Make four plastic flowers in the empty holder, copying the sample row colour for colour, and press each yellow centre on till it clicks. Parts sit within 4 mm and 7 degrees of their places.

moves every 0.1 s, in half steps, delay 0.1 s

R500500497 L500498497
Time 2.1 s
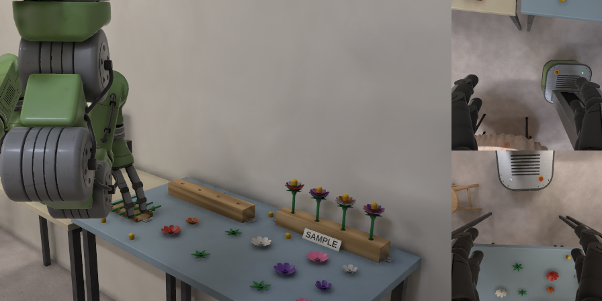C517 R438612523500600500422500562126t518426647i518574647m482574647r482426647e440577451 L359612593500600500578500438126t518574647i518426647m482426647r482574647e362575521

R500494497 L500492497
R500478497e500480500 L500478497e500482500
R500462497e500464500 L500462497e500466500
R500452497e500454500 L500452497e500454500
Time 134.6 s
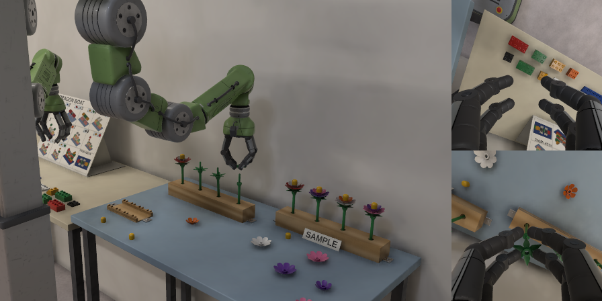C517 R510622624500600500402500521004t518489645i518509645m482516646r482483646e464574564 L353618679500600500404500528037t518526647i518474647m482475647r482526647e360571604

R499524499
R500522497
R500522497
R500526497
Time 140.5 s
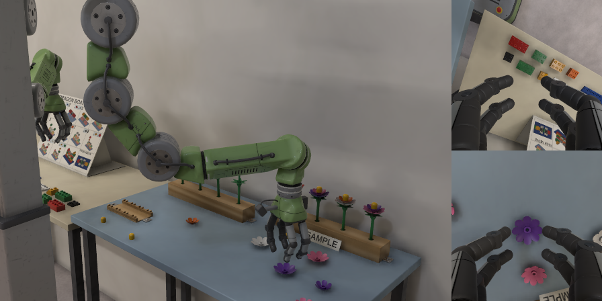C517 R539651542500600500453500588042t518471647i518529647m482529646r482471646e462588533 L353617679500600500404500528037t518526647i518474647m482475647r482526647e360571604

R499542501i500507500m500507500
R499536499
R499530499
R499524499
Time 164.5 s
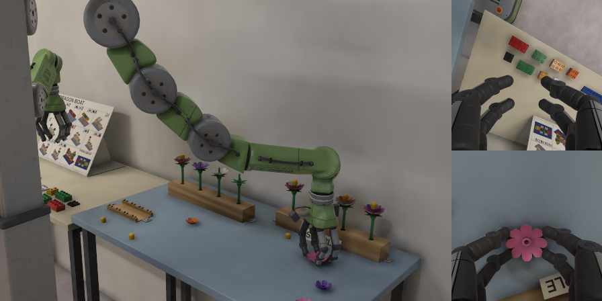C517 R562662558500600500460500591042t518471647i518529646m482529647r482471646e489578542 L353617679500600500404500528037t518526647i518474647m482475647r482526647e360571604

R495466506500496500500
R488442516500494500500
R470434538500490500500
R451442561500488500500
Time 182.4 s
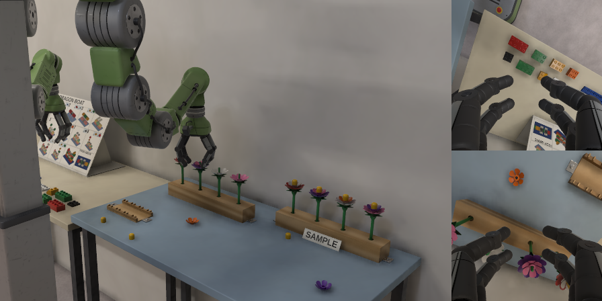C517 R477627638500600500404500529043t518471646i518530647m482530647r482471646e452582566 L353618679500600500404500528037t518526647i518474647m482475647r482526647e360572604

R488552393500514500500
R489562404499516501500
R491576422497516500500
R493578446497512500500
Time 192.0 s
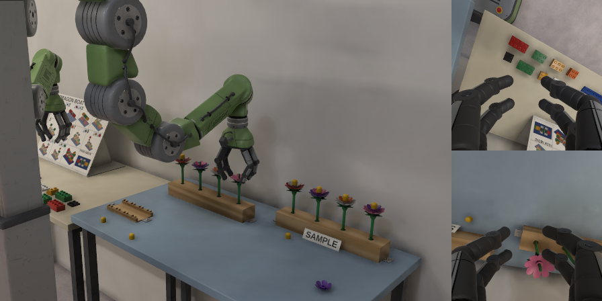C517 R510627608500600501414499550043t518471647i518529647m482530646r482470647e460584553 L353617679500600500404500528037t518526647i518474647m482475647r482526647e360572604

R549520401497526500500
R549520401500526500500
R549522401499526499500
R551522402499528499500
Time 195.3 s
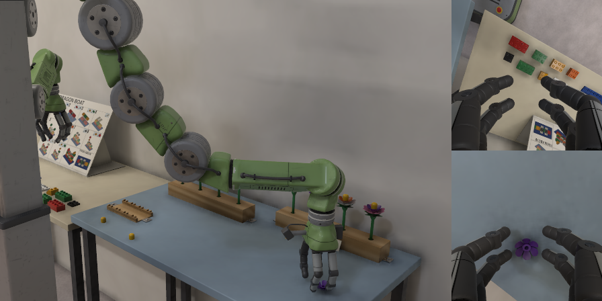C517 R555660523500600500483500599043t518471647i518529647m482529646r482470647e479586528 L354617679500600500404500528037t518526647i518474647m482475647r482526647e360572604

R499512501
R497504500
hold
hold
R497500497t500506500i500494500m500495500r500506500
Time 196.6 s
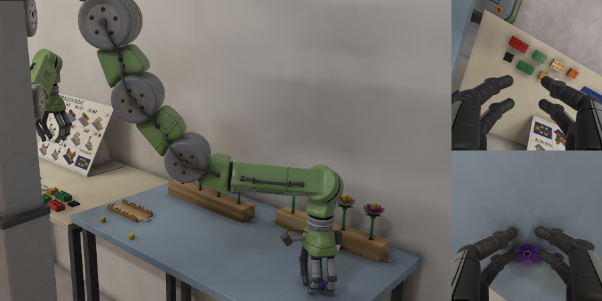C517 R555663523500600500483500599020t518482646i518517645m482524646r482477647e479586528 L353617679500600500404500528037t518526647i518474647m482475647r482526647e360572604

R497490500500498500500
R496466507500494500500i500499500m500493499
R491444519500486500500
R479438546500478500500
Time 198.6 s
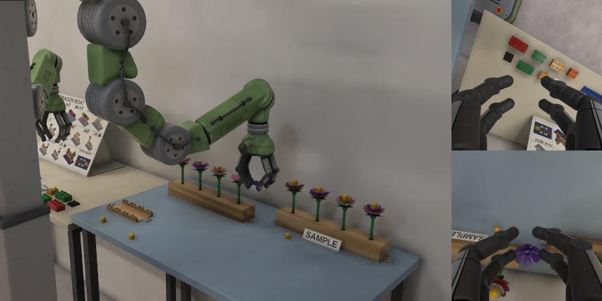C517 R521626598500600499413501550017t518482645i518515645m482524647r482477646e464584550 L353617679500600500404500528037t518526647i518474647m482475647r482526647e360572604

R458466592501470501500
R459468590503472500500
R462476582503474500500
R473498557500478500500
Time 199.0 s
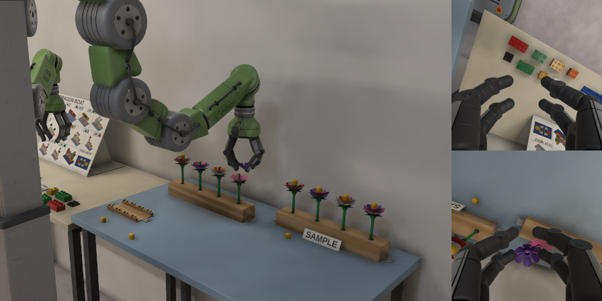C517 R512619620500600500404500529017t518482645i518515645m482524647r482477646e465578562 L353618679500600500404500528037t518526647i518474647m482475647r482526647e360572604

R485518527500484500500
R496518507
R500508497
hold
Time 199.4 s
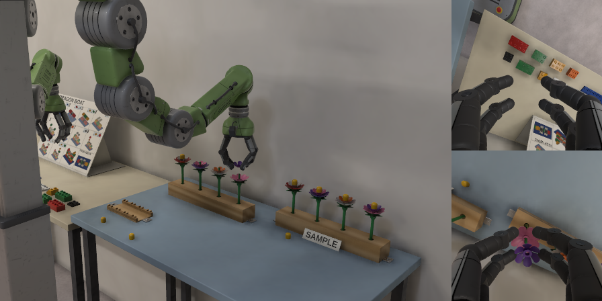C517 R510622624500600499402500522017t518482645i518515645m482524647r482477646e465578564 L353618679500600500404500528037t518526647i518474647m482475647r482526647e360572604

hold
hold
hold
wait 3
R500514494
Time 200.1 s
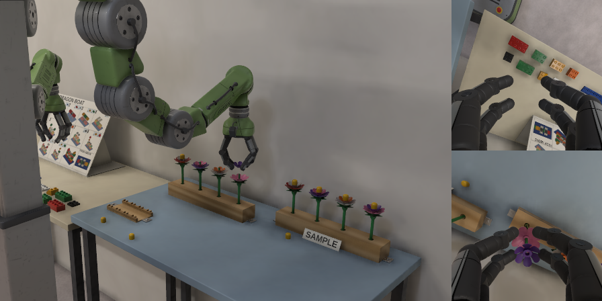C517 R510622624500600500402500522017t518482645i518515645m482524647r482477646e465579564 L353618679500600500404500528037t518526647i518474647m482475647r482526647e360572604

R500528494
R501530496
R501524499
R500518497
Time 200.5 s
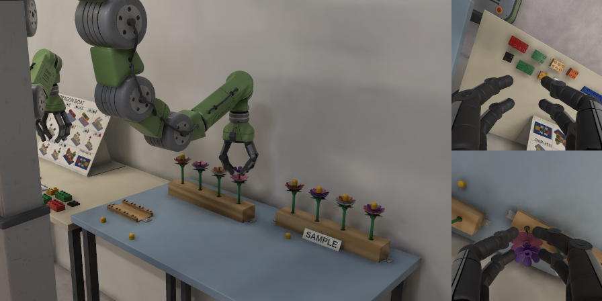C517 R510626623500600500402500522017t518482645i518515645m482524647r482477646e464580563 L353618679500600500404500528037t518526647i518474647m482475647r482526647e360572604

R499514499
hold
hold
hold
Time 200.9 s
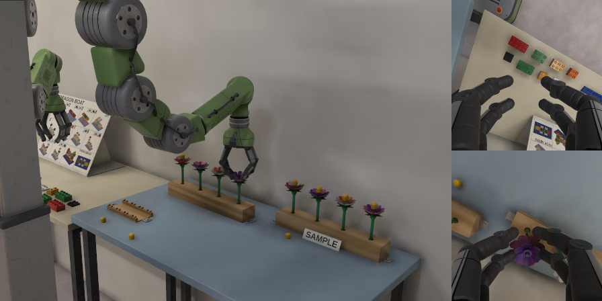C517 R510629623500600500402500522017t518482645i518515645m482524647r482477646e464581563 L353618679500600500404500528037t518526647i518474647m482475647r482526647e360572604

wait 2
Rt500499500i500501500m500494498r500506498
Rt500495500i500507501m500499499r500501499
Rt500490501i500512502m500504500r500496500
Rt500489501i500513502m500505500r500494500
Rt500493501i500509501m500505500r500494500
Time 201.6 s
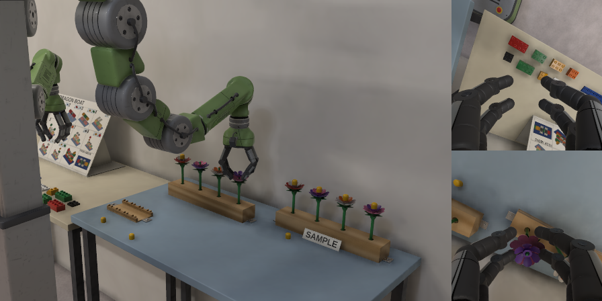C517 R510629623500600500402500522027t518478646i518521646m482525647r482476646e464581563 L353618679500600500404500528037t518526647i518474647m482475647r482526647e360572604

Rm500503500
Rr500499500
hold
R500498497
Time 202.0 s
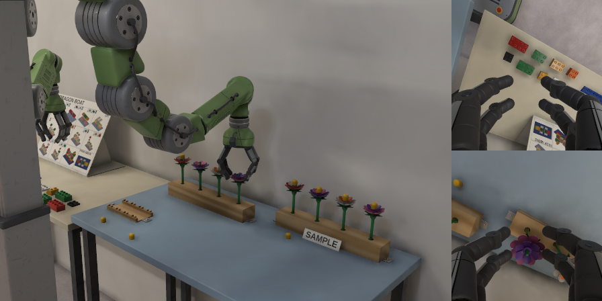C517 R510629623500600500402500522042t518471647i518529647m482530647r482470646e464581563 L353618679500600500404500528037t518526647i518474647m482475647r482526647e360572604

R500494497
R496480496500502500500
R486456492500506500500
R464458480500510500500
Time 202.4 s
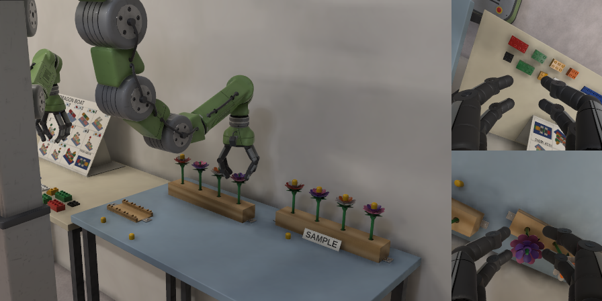C517 R510628623500600500403500522043t518471647i518529647m482530647r482471646e464581563 L353618679500600500404500528037t518526647i518474647m482475647r482526647e360572604

R434486465500512500500
R411514455500514500500
R405526452500516500500
R405530452500516503500
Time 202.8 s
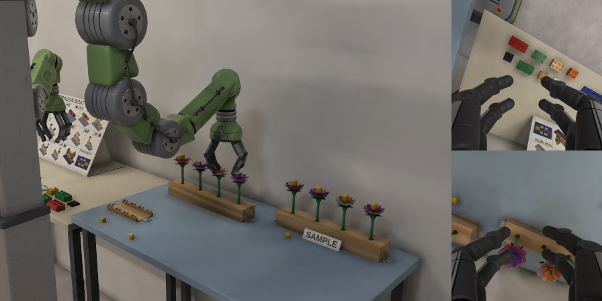C517 R498624617501600500405501530043t518471647i518530647m482530647r482471646e456584556 L353618679500600500404500528037t518526647i518474647m482475647r482526647e360572604

R407532451499516501500
R408530452499516501500
R407532451499516501500
R407530453500516503500
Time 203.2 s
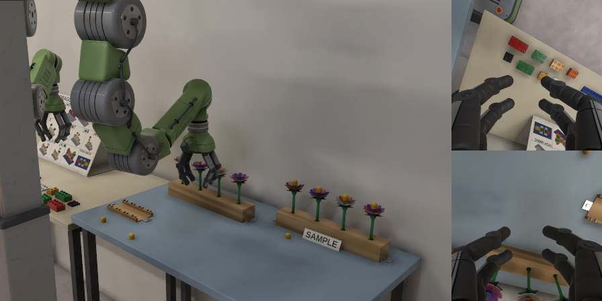C517 R479630608501600500409501541043t518471647i518530647m482530647r482471646e445590541 L353618679500600500404500528037t518526647i518474647m482475647r482526647e360572604

R405530452500516503500
R407530451501516501500
R408530452500516500500
R408530452499516501500
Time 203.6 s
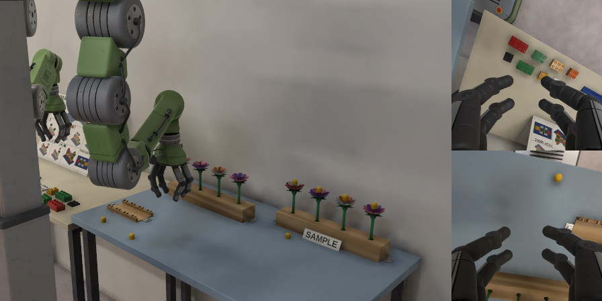C517 R459637598501600501414500552043t518471647i518530647m482530647r482471646e438593526 L353618679500600500404500528037t518526647i518474647m482475647r482526647e360572604

R408530452500516503500
R409534453500516503500
R414536457500516503500
R434540465500514503500
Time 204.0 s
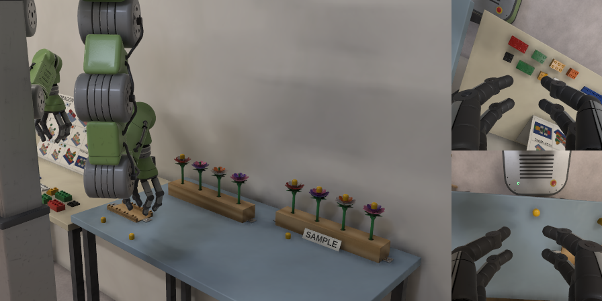C517 R440643588501600500421501561043t518471647i518530647m482530647r482471646e439593512 L353618679500600500404500528037t518526647i518474647m482475647r482526647e360572604

R461540480501510501500
R484532493500506503500
R496516499
hold
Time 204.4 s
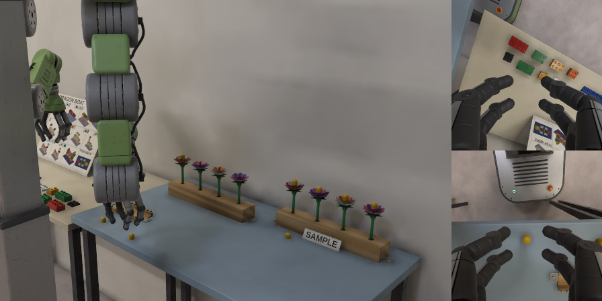C517 R430651583501600500426500567043t518471647i518530647m482530647r482471646e443593508 L353617679500600500404500528037t518526647i518474647m482475647r482526647e360572604

hold
hold
R503518500t500505500i500495500m500495500r500504500
R504536498
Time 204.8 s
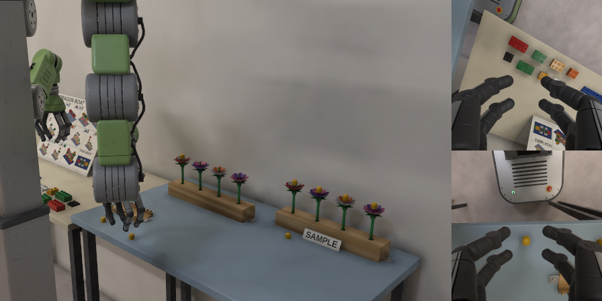C517 R430652583500600500426500567043t518471647i518529647m482530647r482471646e443593507 L353618679500600500404500528037t518526647i518474647m482475647r482526647e360572604

R504542498501500499500t500505500i500495500m500495500r500504500
R503538500t500505500i500495500m500495500r500504500
R501530501i500495500m500495500r500504500
R501524499r500504500
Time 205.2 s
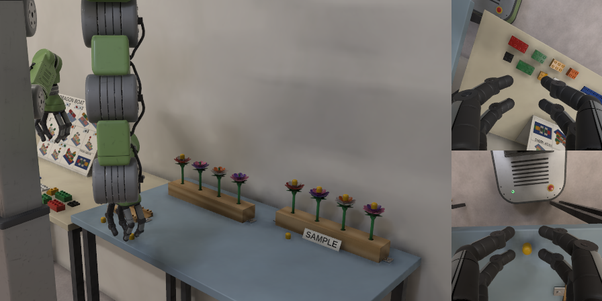C517 R431660584500600500426500567030t518478647i518523647m482523647r482476646e443593507 L353617679500600500404500528037t518526647i518474647m482475647r482526647e360572604

R500514497t500503499i500496499m500496499r500504499
Rt500505499i500494498m500494498r500506499
Rt500500501i500500501m500500501r500501500
Rt500498501i500502501m500502501
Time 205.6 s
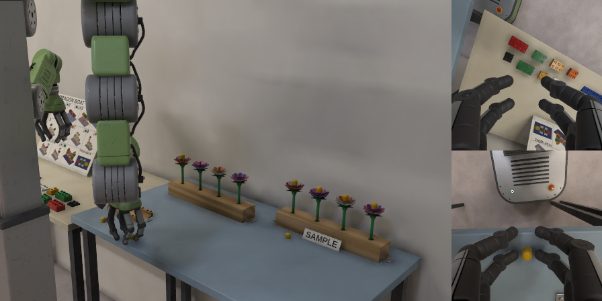C517 R431663584500600500426500567020t518482646i518518645m482518645r482481646e443593508 L353618679500600500404500528037t518526647i518474647m482475647r482526647e360572604

Rt500501501i500500501m500500501r500500501
Rt500506500i500495500m500495500r500503501
hold
Rt500506500i500495500m500495500r500505500
Rt500506500i500495500m500495500r500505500
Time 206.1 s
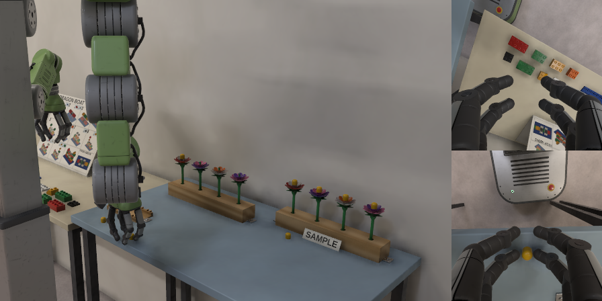C517 R431663584500600500426500567013t518486647i518515647m482515647r482483647e443593507 L353618679500600500404500528037t518526647i518474647m482475647r482526647e360572604

Rt500506500i500495500m500495500r500505500
Rt500506500i500495500m500499500r500501500
Rt500505500i500495500
R500496500i500495500m500500499r500500499
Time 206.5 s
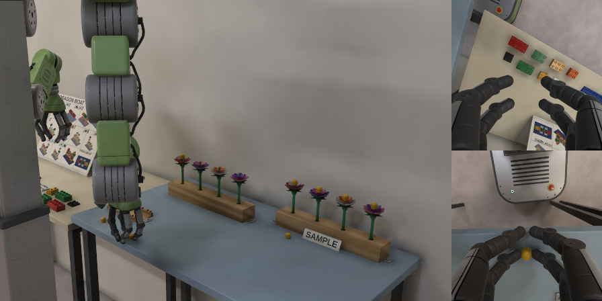C517 R431663584500600500426500567002t518492647i518511647m482514648r482485647e443593507 L353618679500600500404500528037t518526647i518474647m482475647r482526647e360572604

R504472504m500497499r500503499
R509446514t500504497i500495497m500492497r500508497
R525436537t500508496i500490495m500487496r500513496
R540442560t500504498i500496497m500493498r500507498
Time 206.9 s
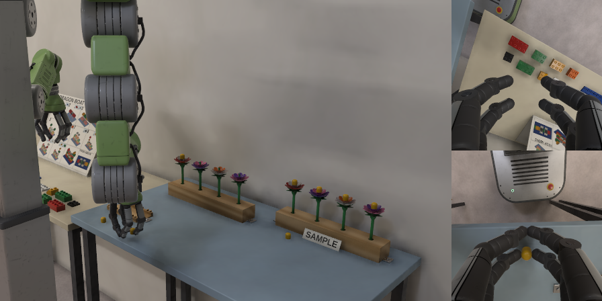C517 R432657585500600501426500567000t518495647i518508647m482514647r482485647e442593508 L353617679500600500404500528037t518526647i518474647m482475647r482526647e360572604

R549448576i500496498
R552452582
R553454580
R553454578
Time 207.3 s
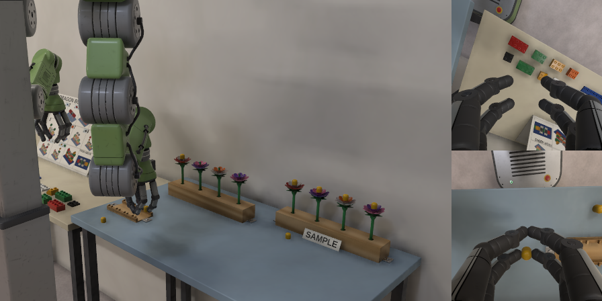C517 R441646600500600501426499567000t518495646i518508646m482513647r482485647e439595523 L353617679500600500404500528037t518526647i518474647m482475647r482526647e360572604

R555454579
R553454578t500502499
R552452579
R552452579i500496499
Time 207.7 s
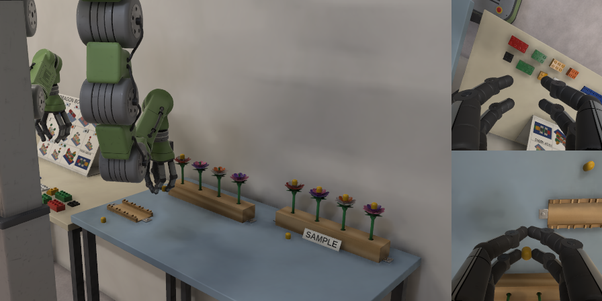C517 R454635619500600500426500567000t518495646i518508646m482513647r482485647e442592548 L353618679500600500404500528037t518526647i518474647m482475647r482526647e360572604

R553454578i500496498
R553454578
R552452576
R552452576
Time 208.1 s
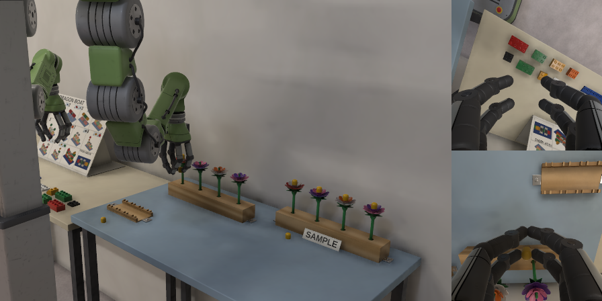C517 R464627634500600500426500567000t518495646i518508646m482513647r482485647e447586562 L353618679500600500404500528037t518526647i518474647m482475647r482526647e360572604

R552458576
R549466571
R534490548
R516516524
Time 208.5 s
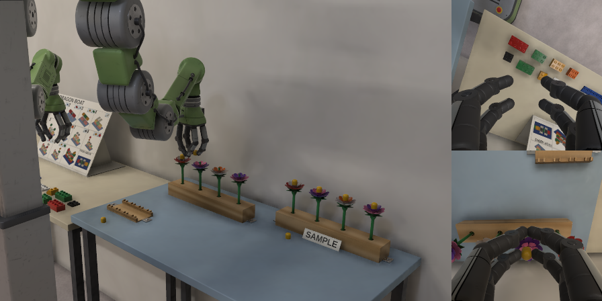C517 R474619650500600500426500567000t518495646i518508646m482513647r482485647e453577579 L353618679500600500404500528037t518526647i518474647m482475647r482526647e360572604

R504520504i500497499
hold
hold
R500500497
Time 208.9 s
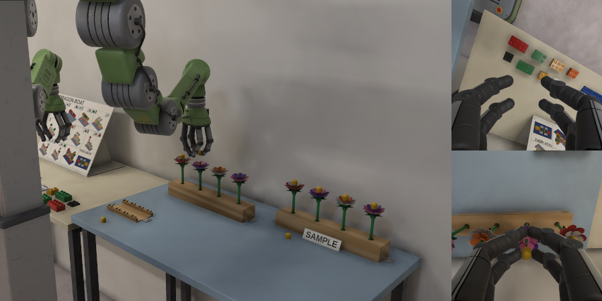C517 R477621653500600500426500567000t518495646i518508646m482513647r482485647e454576581 L353618679500600500404500528037t518526647i518474647m482475647r482526647e360572604

hold
hold
R500498497
hold
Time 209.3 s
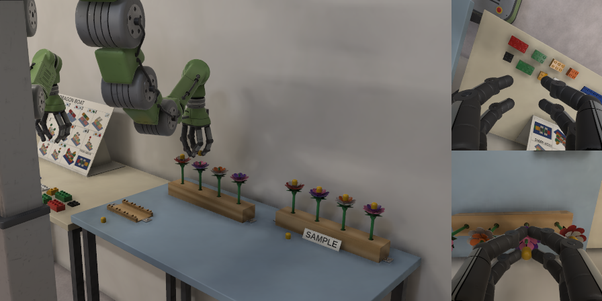C517 R477621654500600500426500567000t518495646i518508646m482513647r482485647e454576581 L353618679500600500404500528037t518526647i518474647m482475647r482526647e360572604

R498500496
R498514496
R498530496
R500532497
